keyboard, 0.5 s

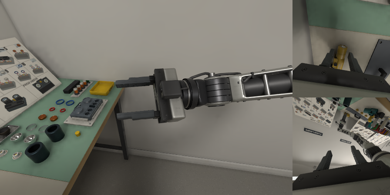R -50 160 209, -99 0 -14, 11 57 -81, 60. L -708 365 142, 0 100 0, 97 0 -24, 44. Base. Camera 397, 0 60 80, 100 0 0

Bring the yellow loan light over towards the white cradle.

L> f7 x40
